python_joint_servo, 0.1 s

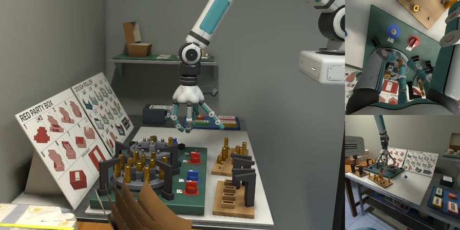R joints -12 45 105 0 29 -50, 564 104 152, 0 0 -100, 48 88 0, 23, tips 0 -20 146, 112 -36 130, 12 16 146, -11 16 146, -108 -35 134. Torso joints 828. Base. Camera 497 1464 525, 9 -97 -24, -100 -9 2
arm.servo_j([-0.201, 0.787, 1.836, 0.005, 0.513, -0.877])
arm.gripper.move(0.023)
arm.move_thumb(0.000, -0.020, 0.146)
arm.move_index(0.112, -0.036, 0.130)
arm.move_middle(0.012, 0.016, 0.146)
arm.move_ring(-0.011, 0.016, 0.146)
arm.move_little(-0.108, -0.035, 0.134)
torso.move(0.828)
base.move(0.000, 0.000, 0.000)

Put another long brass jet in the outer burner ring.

arm.servo_j([-0.189, 0.747, 1.995, 0.010, 0.402, -0.668])
arm.move_thumb(0.000, -0.020, 0.147)
arm.move_index(0.112, -0.037, 0.129)
arm.move_little(-0.112, -0.036, 0.130)
